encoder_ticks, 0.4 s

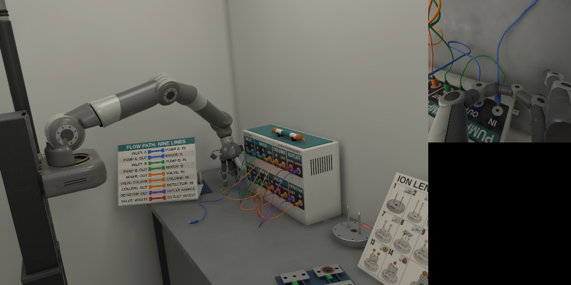R joints -4 71 27 61 -74 75 -70, 748 117 73, 7 -34 -94, -5 94 -34, 0, tips 0 -14 158, 30 95 176, 0 6 161, -30 95 176. Torso joints 961. Base. Camera 29 -1414 689, 36 90 -25, 91 -40 -11
2006,2859,2356,2748,1206,2898,1252,0,0,-14,158,30,95,176,0,6,161,-30,95,176,961,0,0,2048

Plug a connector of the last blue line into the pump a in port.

2002,2864,2355,2732,1208,2904,1242,0,0,-10,156,30,97,175,0,-1,157,-30,97,175,961,0,0,2048
